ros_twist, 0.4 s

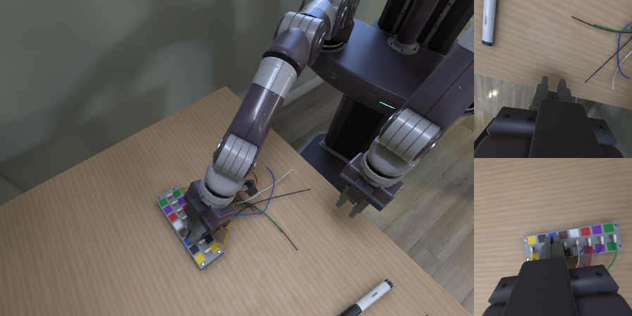R 740 -76 839, 52 -10 -85, -18 -98 1, 4. L 480 141 868, 13 -2 -99, -10 -99 0, 22. Camera 811 126 1423, -40 -37 -84, -67 74 -1

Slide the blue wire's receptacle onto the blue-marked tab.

right_twist: {linear: {x: -0.003, y: 0.000, z: -0.009}, angular: {x: 0.00, y: 0.03, z: 0.00}}
right_gripper: {position: 0.000}
left_twist: {linear: {x: 0.000, y: 0.000, z: 0.000}, angular: {x: 0.00, y: 0.00, z: 0.00}}
left_gripper: {position: 0.022}
